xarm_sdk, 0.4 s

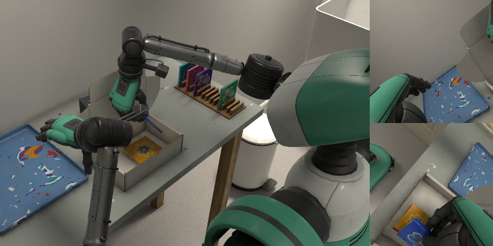R 565 -29 1012, 1 -55 -83, 0 83 -55, 2, tips 16 38 124, 21 56 126, 4 54 125, -12 52 122, -28 51 109. L 525 224 1067, 27 0 -96, -96 0 -27, 96, tips 15 12 123, 21 -106 124, 4 -106 125, -13 -107 122, -28 -104 102. Base. Camera -78 607 1732, 47 -61 -63, -74 -66 8
right.set_servo_cartesian([564.9, -29.0, 1011.8, -146.3, 0.2, -179.7])
right.set_gripper_position(17)
right.move_thumb(15.6, 38.2, 124.4)
right.move_index(21.3, 55.9, 125.6)
right.move_middle(3.5, 54.2, 124.7)
right.move_ring(-12.2, 52.1, 121.6)
right.move_little(-27.7, 51.4, 109.2)
left.set_servo_cartesian([524.8, 223.6, 1067.0, -164.6, 0.0, -89.9])
left.set_gripper_position(850)
left.move_thumb(15.0, 12.0, 123.1)
left.move_index(21.1, -105.7, 124.2)
left.move_middle(4.0, -106.2, 125.3)
left.move_ring(-12.6, -106.9, 121.5)
left.move_little(-28.1, -104.4, 102.2)
base.move(0.0, 0.0, 0.0)

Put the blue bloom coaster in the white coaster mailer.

right.set_servo_cartesian([563.8, -31.8, 962.2, -146.3, 0.2, -179.8])
right.set_gripper_position(1)
right.move_thumb(14.6, 54.4, 118.3)
right.move_index(20.6, 46.1, 122.1)
right.move_middle(3.9, 50.5, 123.1)
right.move_ring(-11.9, 49.9, 120.7)
right.move_little(-27.8, 51.4, 108.9)
left.set_servo_cartesian([524.7, 223.8, 1066.9, -164.6, 0.0, -89.9])
base.move(0.0, 0.2, 0.0)
